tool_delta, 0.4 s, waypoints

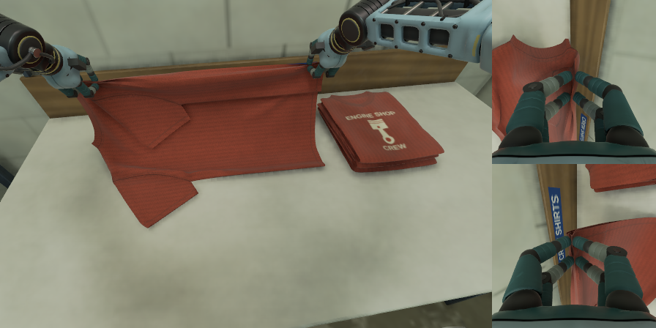R 196 324 640, -11 72 68, 10 69 -72, 0, tips 18 -11 128, 19 6 126, -19 9 130, -19 -7 131. L -400 323 549, -10 72 68, -11 -69 72, 2, tips 18 8 131, 19 -10 131, -19 -13 130, -19 5 131. Base. Head -9 49. Camera 575, 0 76 65, 100 0 0

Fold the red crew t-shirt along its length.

R500501492501500500499t500521488i500473480m500461471r500540468 L500499492499500500498t500472481i500541467m500538473r500462467 B499500500 E500500
